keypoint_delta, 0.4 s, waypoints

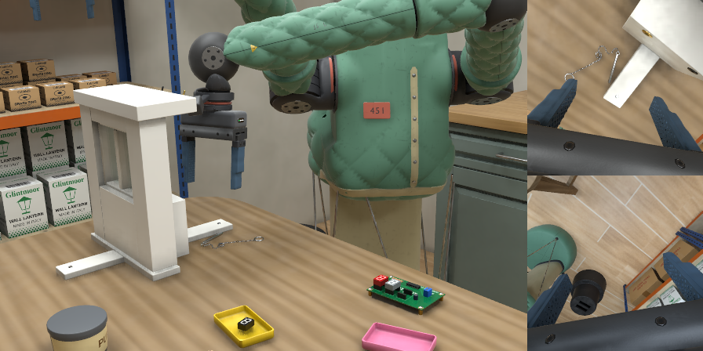R -451 33 1462, 0 100 0, -100 0 1, 110. L -102 313 1059, -7 99 -11, -87 0 50, 88. Camera 421, -1 28 96, 100 4 0

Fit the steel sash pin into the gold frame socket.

R501499501500501499500500499 L493508497499499500498499499
